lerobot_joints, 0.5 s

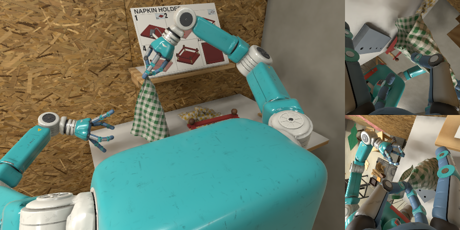R joints 102 50 -48 90 108 -81 -171, 472 -46 373, 22 59 -77, -39 -68 -63, 0, tips 0 4 118, 75 0 122, 0 9 124, -76 0 122. L joints 58 49 -40 82 -44 73 14, 491 121 151, -21 -92 -32, 96 -25 8, 45, tips 0 29 124, 96 0 108, 0 -29 124, -94 0 111. Torso joints 381. Base. Camera -248 178 603, 80 -35 -49, -42 -91 -4
{"right_j1.pos": 102.0, "right_j2.pos": 49.5, "right_j3.pos": -47.7, "right_j4.pos": 90.1, "right_j5.pos": 108.2, "right_j6.pos": -81.4, "right_j7.pos": -171.0, "right_grip.pos": 0, "right_thumb_x.pos": 0.0, "right_thumb_y.pos": 3.9, "right_thumb_z.pos": 117.8, "right_index_x.pos": 75.5, "right_index_y.pos": 0.0, "right_index_z.pos": 121.9, "right_middle_x.pos": 0.0, "right_middle_y.pos": 9.1, "right_middle_z.pos": 123.7, "right_ring_x.pos": -75.6, "right_ring_y.pos": 0.0, "right_ring_z.pos": 122.0, "left_j1.pos": 57.5, "left_j2.pos": 49.0, "left_j3.pos": -40.5, "left_j4.pos": 82.1, "left_j5.pos": -44.3, "left_j6.pos": 73.2, "left_j7.pos": 13.6, "left_grip.pos": 36, "left_thumb_x.pos": 0.0, "left_thumb_y.pos": 29.0, "left_thumb_z.pos": 123.6, "left_index_x.pos": 96.2, "left_index_y.pos": 0.0, "left_index_z.pos": 108.4, "left_middle_x.pos": 0.0, "left_middle_y.pos": -29.5, "left_middle_z.pos": 123.6, "left_ring_x.pos": -93.9, "left_ring_y.pos": 0.0, "left_ring_z.pos": 110.6, "t1.pos": 380.5, "forward.pos": 0.0, "left.pos": 0.0, "turn_left.pos": 0.0}

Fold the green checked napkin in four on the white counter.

{"right_j1.pos": 102.1, "right_j2.pos": 49.5, "right_j3.pos": -47.7, "right_j4.pos": 90.1, "right_j5.pos": 108.2, "right_j6.pos": -81.5, "right_j7.pos": -171.0, "right_grip.pos": 0, "right_thumb_x.pos": 0.0, "right_thumb_y.pos": 29.7, "right_thumb_z.pos": 89.9, "right_index_x.pos": 75.4, "right_index_y.pos": 0.0, "right_index_z.pos": 121.4, "right_middle_x.pos": 0.0, "right_middle_y.pos": -35.3, "right_middle_z.pos": 66.1, "right_ring_x.pos": -75.4, "right_ring_y.pos": 0.0, "right_ring_z.pos": 122.1, "left_j1.pos": 58.7, "left_j2.pos": 41.2, "left_j3.pos": -39.6, "left_j4.pos": 73.5, "left_j5.pos": -43.6, "left_j6.pos": 78.9, "left_j7.pos": 0.8, "left_grip.pos": 35, "left_thumb_x.pos": 0.0, "left_thumb_y.pos": 29.0, "left_thumb_z.pos": 123.6, "left_index_x.pos": 96.5, "left_index_y.pos": 0.0, "left_index_z.pos": 108.2, "left_middle_x.pos": 0.0, "left_middle_y.pos": -29.1, "left_middle_z.pos": 123.5, "left_ring_x.pos": -96.8, "left_ring_y.pos": 0.0, "left_ring_z.pos": 107.7, "t1.pos": 380.5, "forward.pos": 0.1, "left.pos": 0.0, "turn_left.pos": 0.0}
